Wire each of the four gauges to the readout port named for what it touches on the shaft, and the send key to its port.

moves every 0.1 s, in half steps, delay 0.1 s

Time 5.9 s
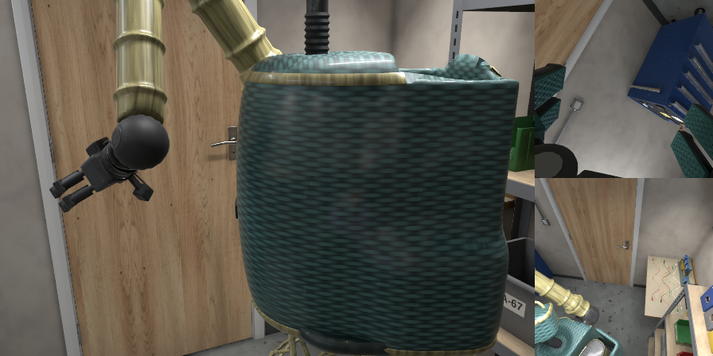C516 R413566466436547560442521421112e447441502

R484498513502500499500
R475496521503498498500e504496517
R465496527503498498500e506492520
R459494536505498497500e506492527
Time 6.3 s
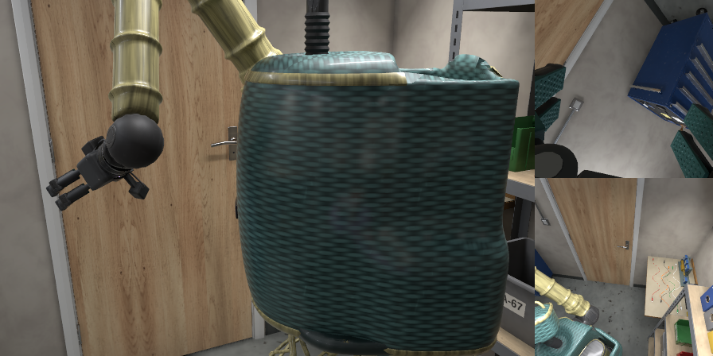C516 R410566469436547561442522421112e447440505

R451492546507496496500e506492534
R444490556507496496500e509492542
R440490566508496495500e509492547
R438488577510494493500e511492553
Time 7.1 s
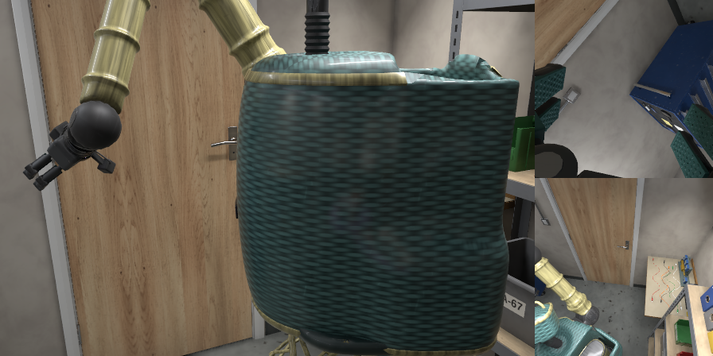C516 R384562497436545563450537422112e450437525

R447492631517492486500e521494575
R455494639516492485500e523498576
R462498650518492483500e526500579
R472504655518490481500e527504581
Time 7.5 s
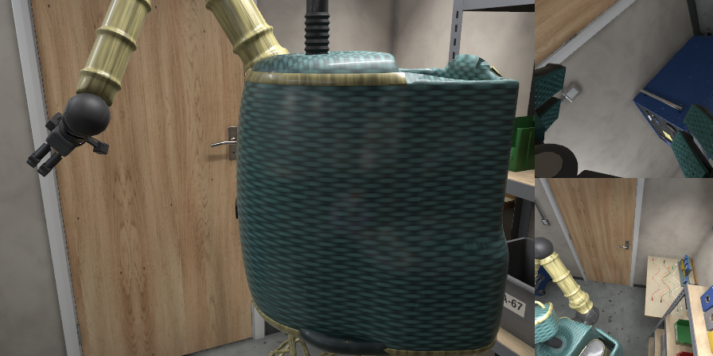C516 R372560526438545564459551425112e455436541

R484512659519490478500e529506581
R497516660520490475500
R504524655518488476500
R511530648516486477500e531514573
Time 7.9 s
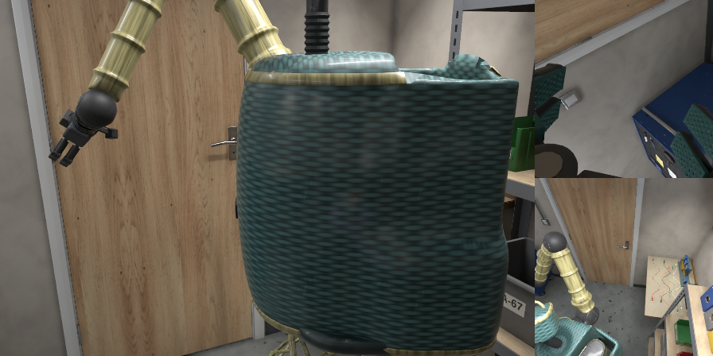C516 R368562560441546566474567431112e461438559

R520534643513486477500e532512563
R530540636512484475500e531514561
R540544630512484475500
R547548622511484473500
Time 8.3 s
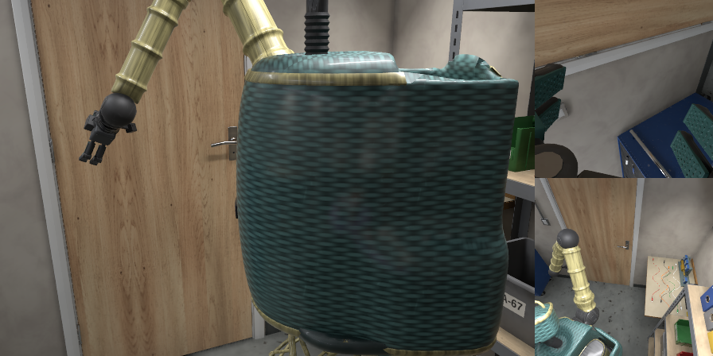C516 R371570592442549564495577436112e468441574

R555554612509484473500
R563554602509486473500
R566554593508486476500
R567554580505486475500e528520546
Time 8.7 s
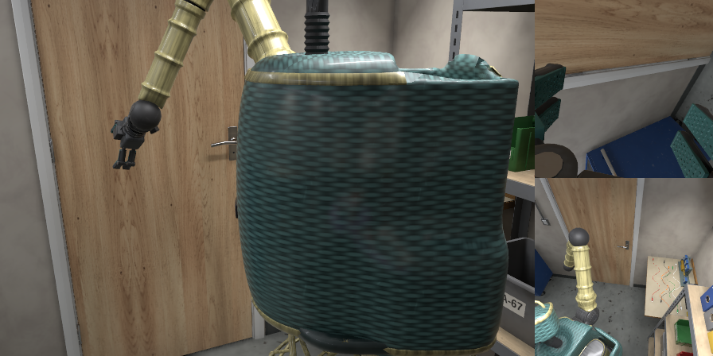C516 R383581617445556561518580443112e474445587

R568554570505486475500
R566550560505486478500
R563546549503488479500
R558542541502490482500e516514525
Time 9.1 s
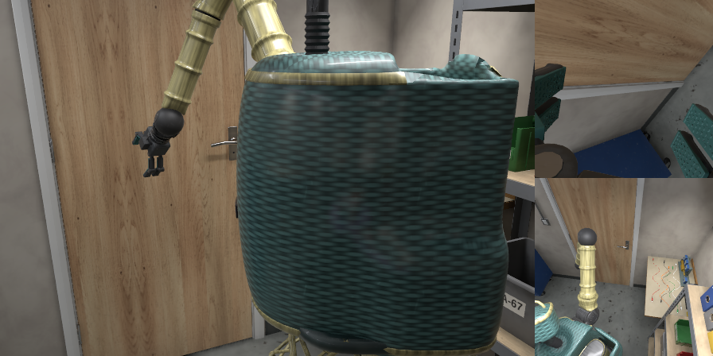C516 R395592632448563558536578449112e480449596

R551536534502492484500e515514523
R544530526500494486500e511510517
R535524520500494488500e506506513
R524516511500496493500
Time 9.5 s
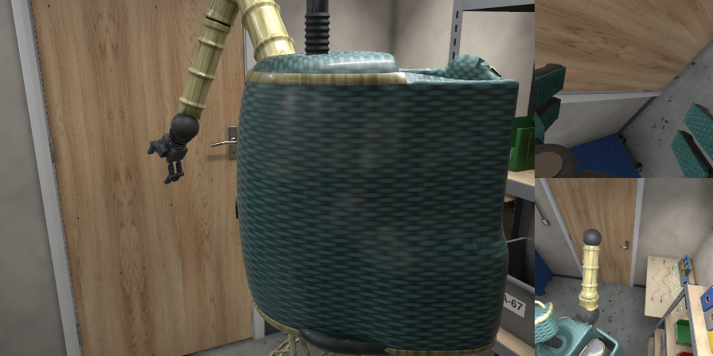C516 R408602642453569555551572453112e484452602

R516508506499498496500
hold
R502500499
hold
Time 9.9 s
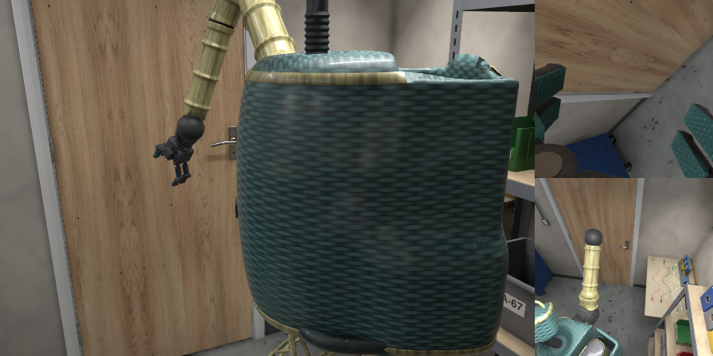C516 R412604644454571553555570454112e485453603

hold
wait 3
R501498497
hold
hold
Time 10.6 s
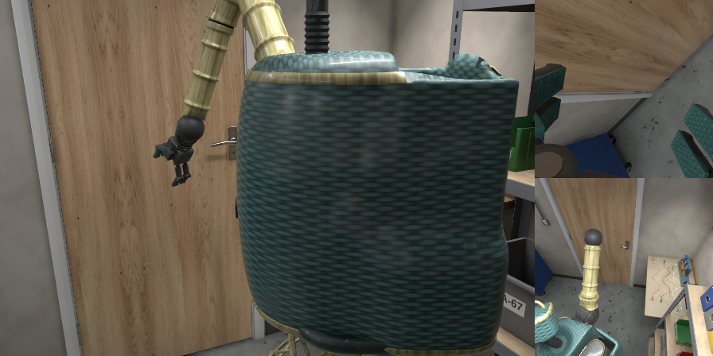C516 R412604643454571553555570454112e485453603

hold
B502500498
B505500493
B509500487
B514500482
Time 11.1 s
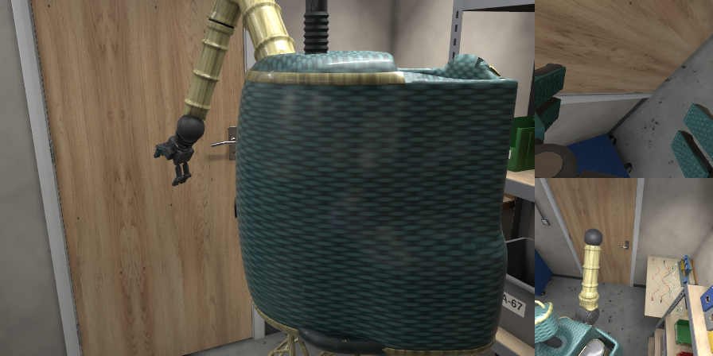C516 R412604644454571554555570454112e485453603

B519500476
R500500500 B523499469
B527499464
R503498500 B531499460
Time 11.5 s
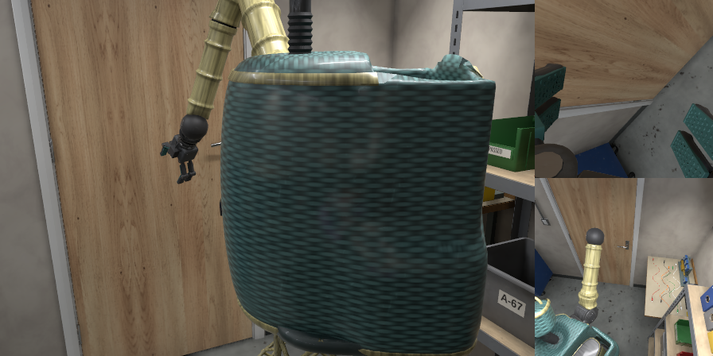C516 R416604651457571556552570451112e487453607

B535498455
R500500500 B539498450
B542498448
B545498443
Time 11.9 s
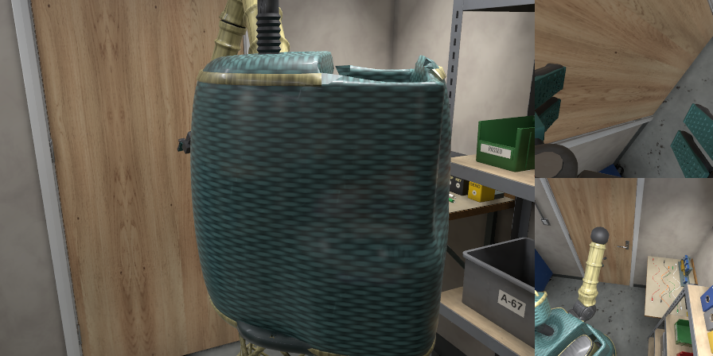C516 R427604666465571561545570445112e492453613

B549497438
B552497434
B555496432
R500500500 B557496429
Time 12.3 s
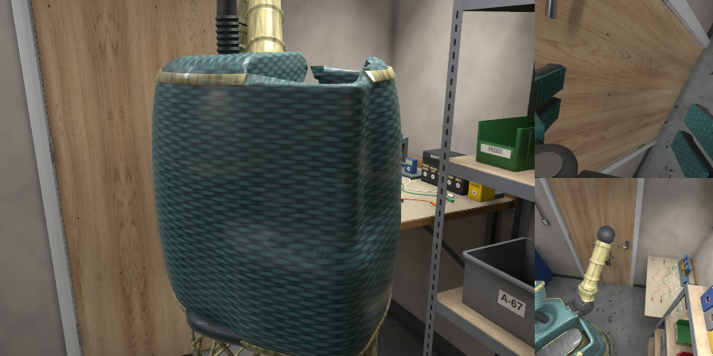C516 R448604686478571567533570437112e499453620

B559496426
B561495424
B563495421
R502500501 B564495420
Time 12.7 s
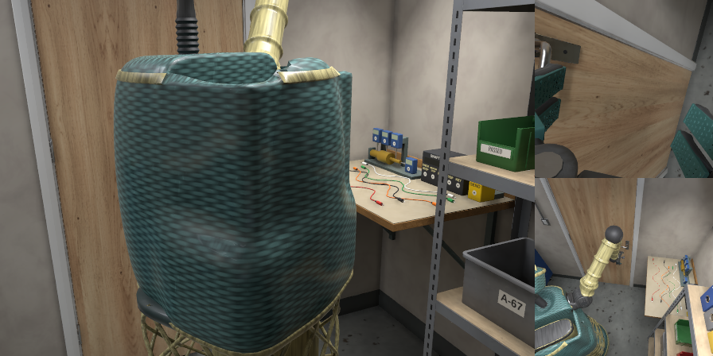C516 R475604703494571570518570431112e510453627

B566495418
B567494417
B567494416
B567494417
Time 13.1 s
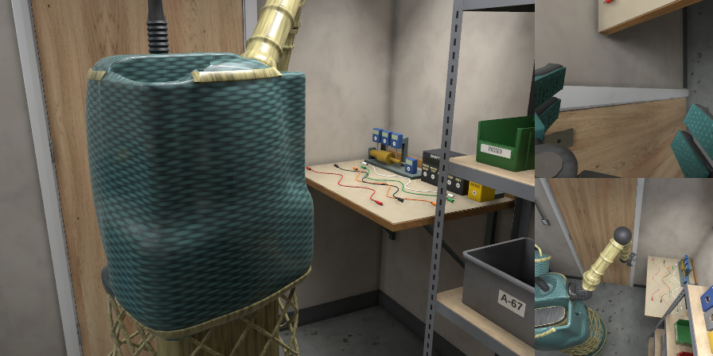C516 R508604714512571569499570428112e523453631

B567494417
B567494417
B566494418
B565494419
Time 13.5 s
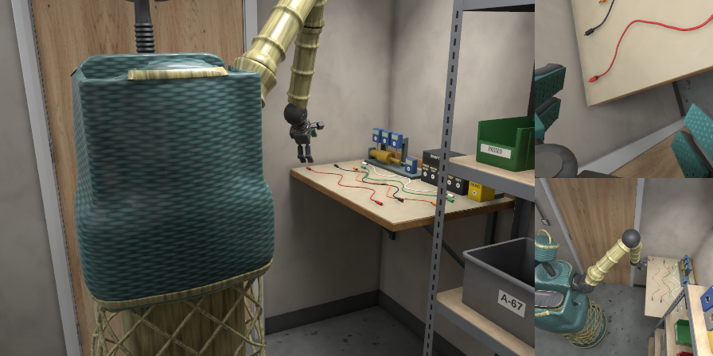C516 R544604716530571564481570431112e537453633

B564495421
B563495423
B561495424
B559495427
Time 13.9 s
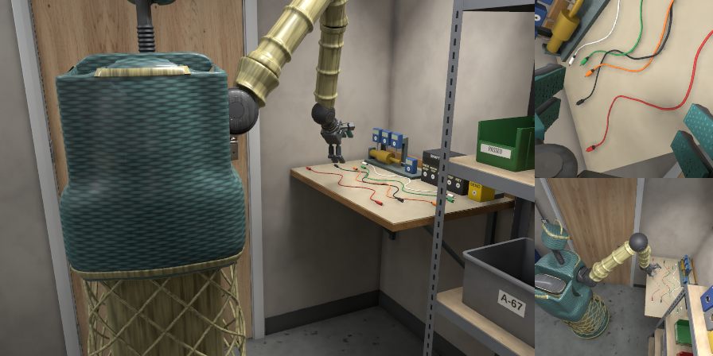C516 R578604709545571554464570438112e551453630

B556495431
B554496434
B551496439
B548496442
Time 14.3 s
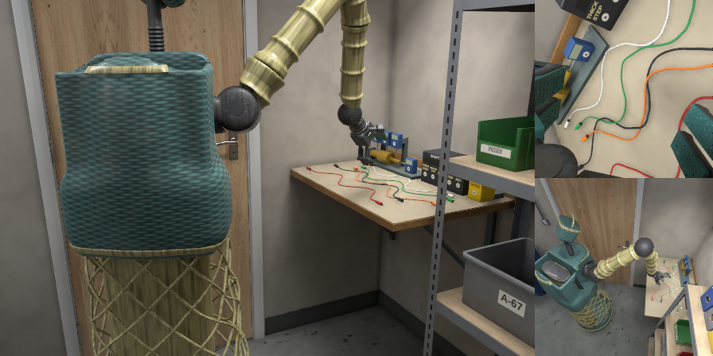C516 R607604696556571543451570448112e562453625

R497498500 B545497447
B542497453
B538498457
R499500501 B534498463
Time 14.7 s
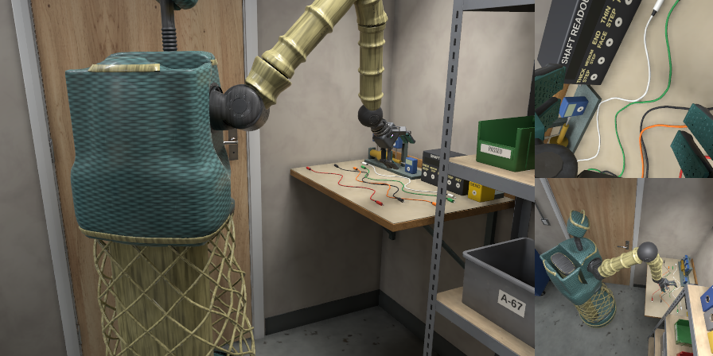C516 R627604680563571532443570457112e570453619

B530499467
B526499472
B523499477
B518499482
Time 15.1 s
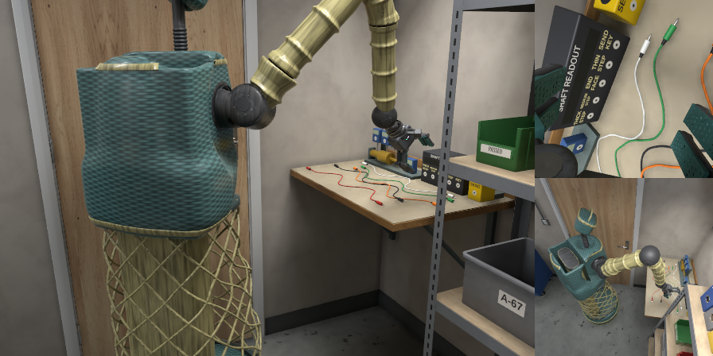C516 R639604669566571524438570464112e575453615

R498498503 B514500487
B509500490
B505500494
hold
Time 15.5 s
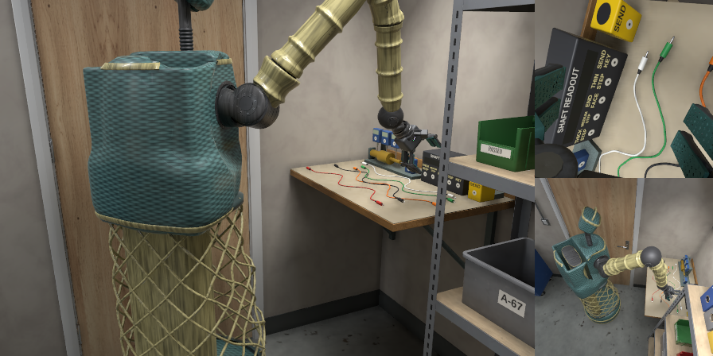C516 R643604666567571521436570467112e577453614

hold
hold
hold
hold
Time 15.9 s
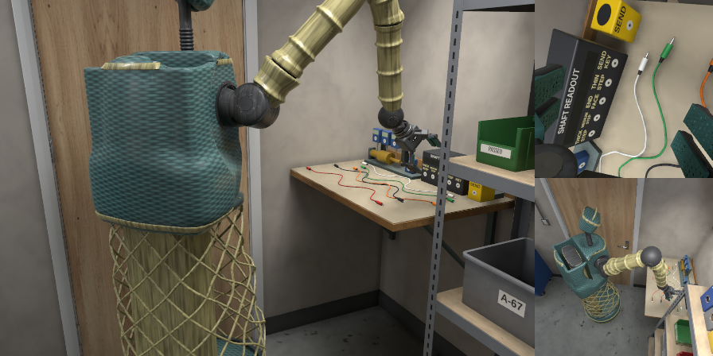C516 R643604665567571521436570468112e577453615

hold
hold
hold
hold
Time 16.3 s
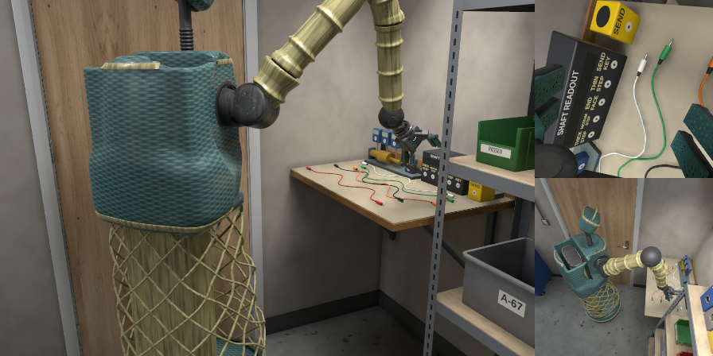C516 R643604665567571521436570468112e577453614

R517510499496500514460e490492544
R534520499492502531460e483488592
R541528503487502542460
R541530503484502550460
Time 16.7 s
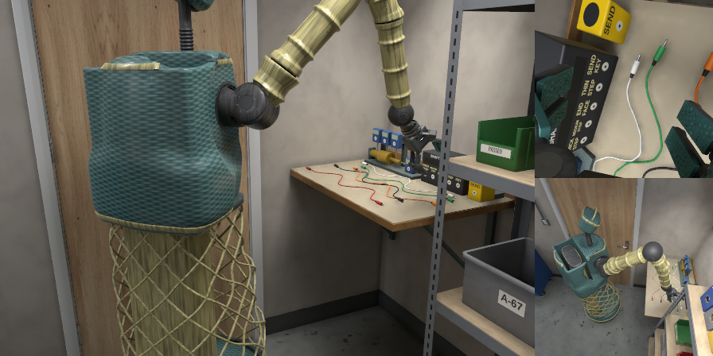C516 R647607664559578519429562466102e576452623

R540534505484502554460
R538538508484502557462
R534542510484502554500
R534544510484502550500
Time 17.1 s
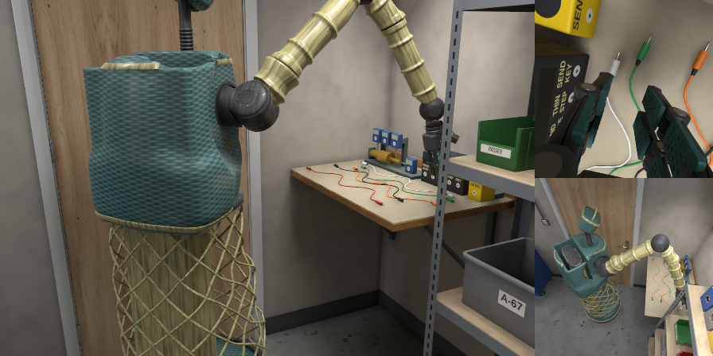C516 R657616666519598506410520462033e577459653

R536548514491502532500
R538552515
R528542511
R519526508
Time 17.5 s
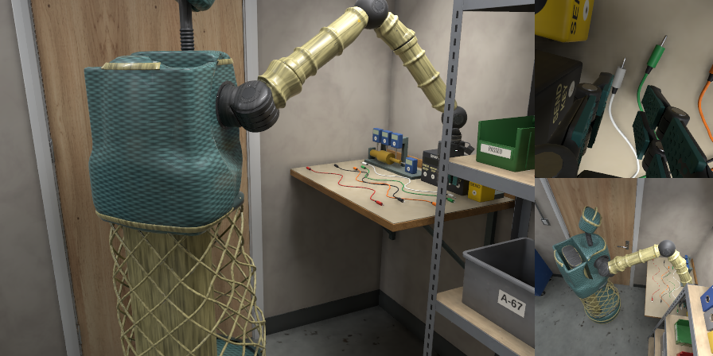C516 R666627669500600500407500462034e586477667

R508512505
R499502502500500500500
hold
R498498499
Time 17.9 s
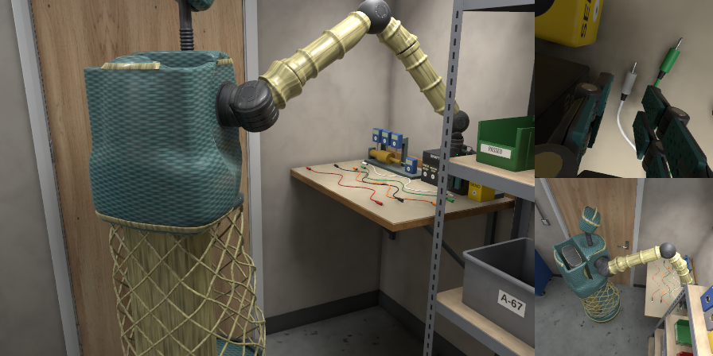C516 R667630670500600500407500462034e589482667

R500500500501500498491
R496516502500502500500
R490534505500504500500
R491538506
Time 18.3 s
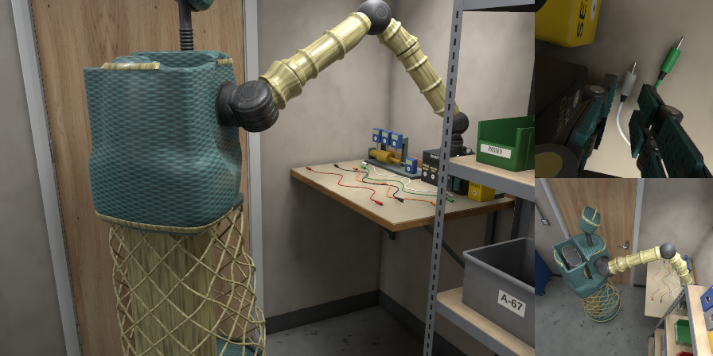C516 R667632671500600500407500463025e589482668

R498530503
R498516499
hold
R497500501
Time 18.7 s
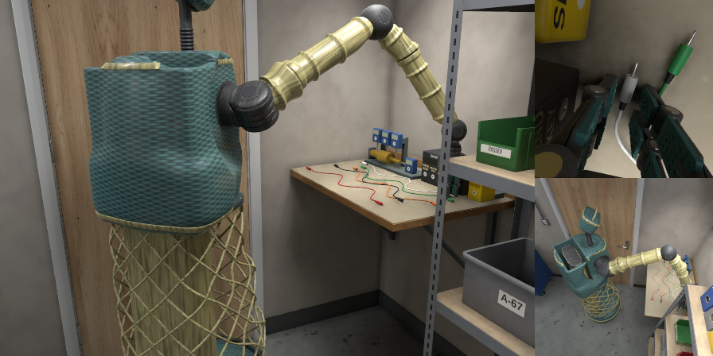C516 R666638671500600500407500464025e591486668

R498500499500500500475
hold
hold
hold
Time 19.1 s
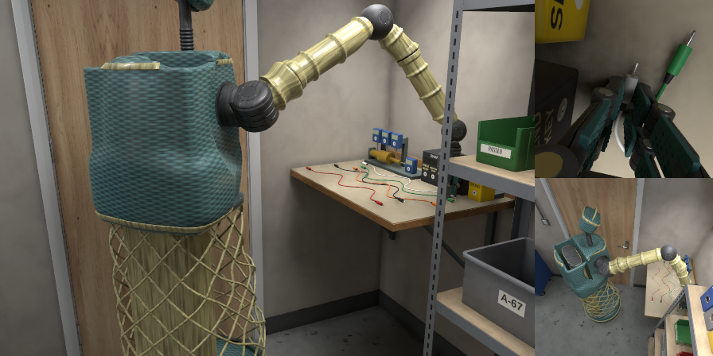C516 R666638671500600500407500464011e592486668

hold
R499498502
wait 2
R486480496
R474462492500494500500e481458485
R468456491500474500500e481452474
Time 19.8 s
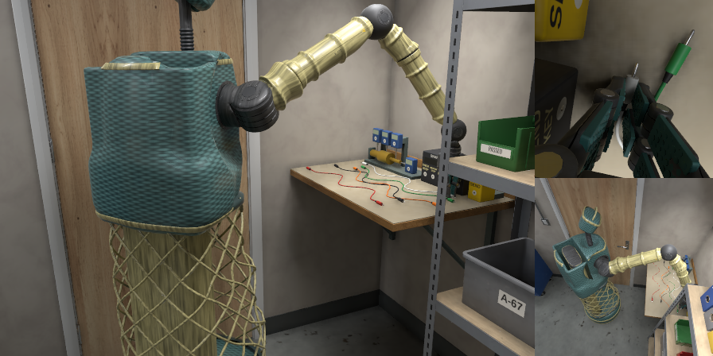C516 R665637671500600500407500464010e591485668

R467460495500454500500e484454466
R470466502500444500500e485458464
R471470507499440502500e487464465
R470476514499438502500
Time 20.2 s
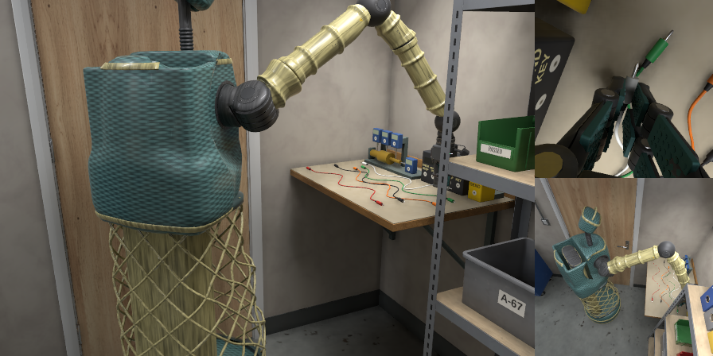C516 R659628670501600500421501438010e587475661

R470478521500440500500
R471484526500440500500
R473490530500440500500
R475498534501440503500
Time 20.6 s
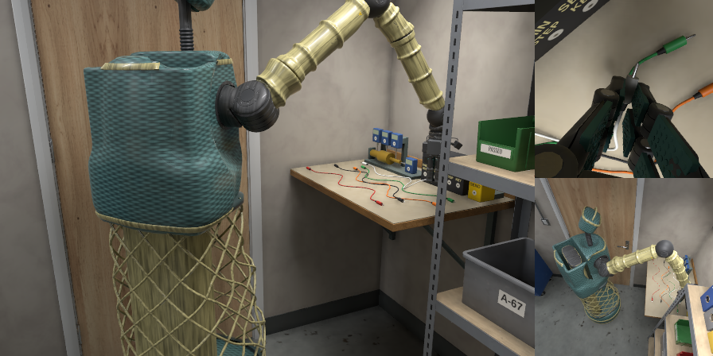C516 R653624674501600500458500409010e585469655

R479502536501438503500
R485504538502438501500
R489508538503440499500
R499516535501442498500
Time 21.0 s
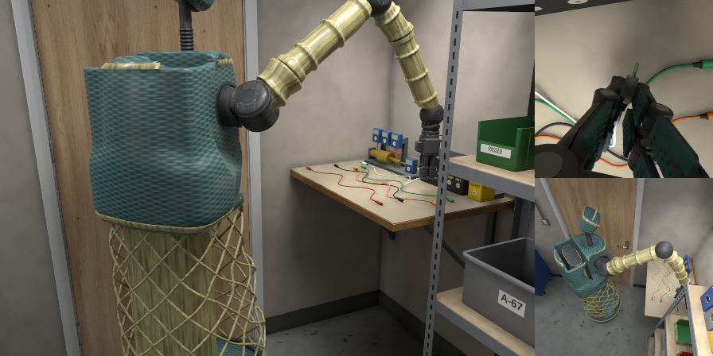C516 R648624681500600500503500400010e586468651

R508524532500448500500
R517526525500468500500
R519522515
R510512507
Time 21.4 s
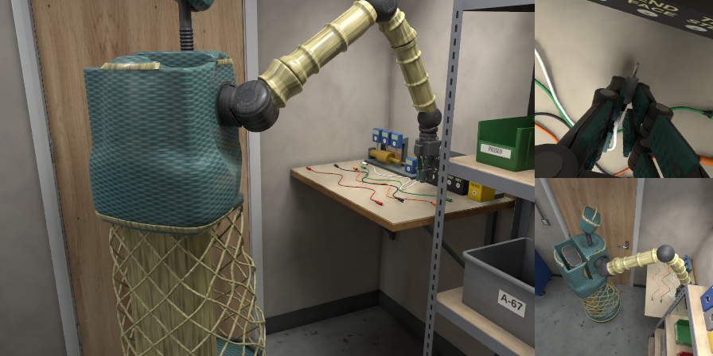C516 R650629688500600500539500408010e590474650

hold
hold
hold
hold
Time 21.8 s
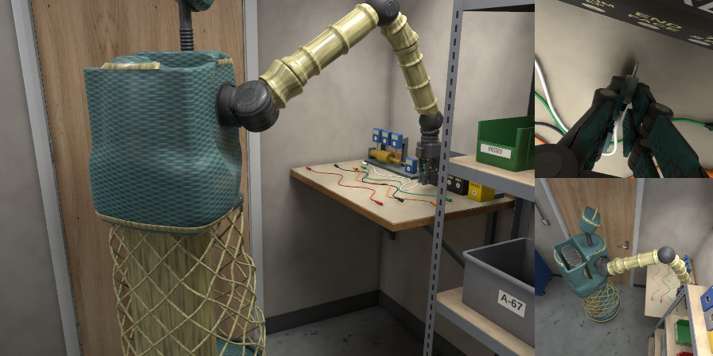C516 R651630689500600500539500408010e592476651

R518498509
R534496517
R532496516
R521498509
